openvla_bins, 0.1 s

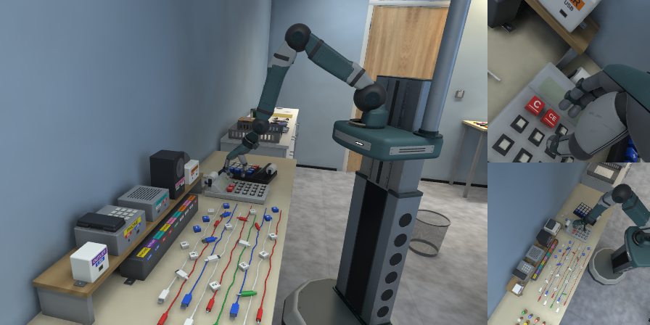R -30 52 1328, 7 95 30, -97 0 22, 36, tips 15 21 124, 24 72 125, 6 73 125. Base. Camera 1373, 5 -95 -32

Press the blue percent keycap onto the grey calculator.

123 120 127 122 137 107 97 128 128 128 128 128 128 128 128 128 128 128 128
